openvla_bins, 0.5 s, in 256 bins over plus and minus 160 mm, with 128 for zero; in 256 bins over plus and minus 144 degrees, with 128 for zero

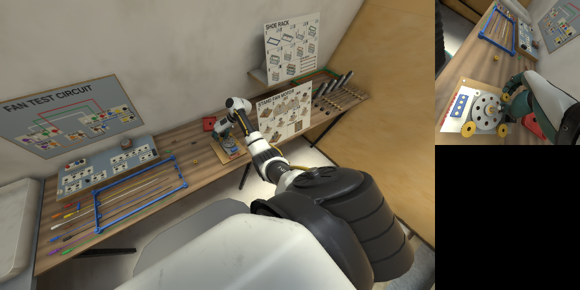R 22 -38 833, 1 57 82, -97 19 -13, 23, tips 14 28 124, 24 66 125, 6 66 126, -10 41 59, -21 39 54. Base. Head -29 55. Camera 1553, 0 -57 -82

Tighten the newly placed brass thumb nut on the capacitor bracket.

128 127 128 128 114 108 62 128 128 128 128 128 128 128 128 128 128 128 130 128 128 131 128 128 128 128 128
